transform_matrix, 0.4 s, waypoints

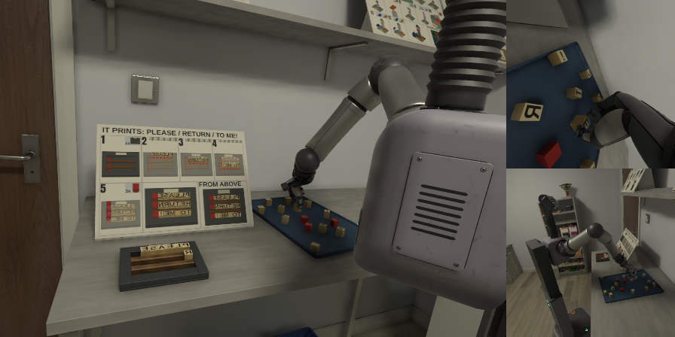R 387 -472 49, -22 -26 -94, 77 -63 0, 7, tips 13 24 104, 13 52 105, 5 37 56, -8 34 51. Base. Camera 74 439 379, 46 -86 -23, -86 -49 10
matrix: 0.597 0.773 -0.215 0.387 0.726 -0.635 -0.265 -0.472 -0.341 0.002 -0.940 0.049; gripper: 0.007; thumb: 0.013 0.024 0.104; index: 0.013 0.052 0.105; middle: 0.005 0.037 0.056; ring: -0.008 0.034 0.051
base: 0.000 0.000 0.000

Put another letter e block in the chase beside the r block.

matrix: 0.244 0.951 -0.189 0.403 0.901 -0.294 -0.320 -0.389 -0.360 -0.092 -0.928 0.080; gripper: 0.000; thumb: 0.014 0.035 0.101; index: 0.015 0.042 0.102; middle: 0.005 0.037 0.054; ring: -0.008 0.034 0.048
